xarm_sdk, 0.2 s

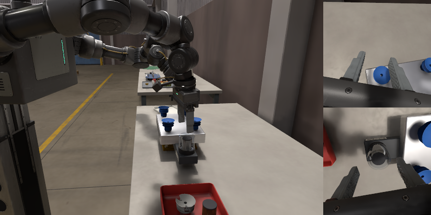R 618 -93 166, 5 8 -100, -32 94 6, 72. L 635 225 226, 74 -13 -66, -18 -98 0, 46. Camera 603 -762 421, -9 95 -29, 100 9 -1
right.set_servo_cartesian([617.6, -93.2, 165.5, 176.6, 4.3, -161.3])
right.set_gripper_position(557)
left.set_servo_cartesian([634.6, 224.6, 225.8, -179.8, -49.0, -10.5])
left.set_gripper_position(352)

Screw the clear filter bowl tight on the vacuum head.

right.set_servo_cartesian([605.7, -115.1, 179.0, 169.5, 11.5, -162.3])
left.set_servo_cartesian([635.1, 223.1, 226.1, -179.6, -49.0, -10.6])
